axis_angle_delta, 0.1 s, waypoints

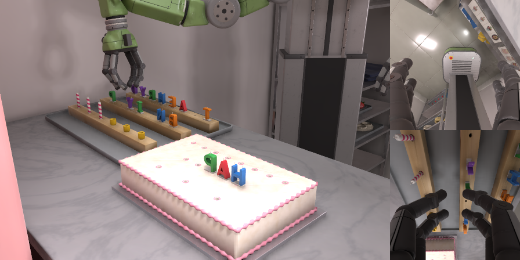R 203 -622 125, 12 12 -98, -69 72 0, 23, tips 18 -20 146, 18 20 147, -18 19 147, -18 -19 147. L 378 86 159, 0 0 -100, 0 -100 0, 126, tips 18 74 147, 18 -74 147, -18 -74 147, -18 74 147. Base. Camera 1308 -376 414, -93 -5 -36, -4 100 -1

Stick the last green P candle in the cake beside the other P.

right position: -7.0 -3.9 -0.6; rotation: 0.46 0.88 0.13 1.3; thumb: 0.0 0.0 0.0; index: 0.0 0.1 0.0; middle: 0.0 0.0 0.0; ring: 0.0 0.0 0.0
left position: 0.0 0.0 0.0; rotation: -0.09 -0.99 -0.10 0.1
base: 0.0 0.0 0.0
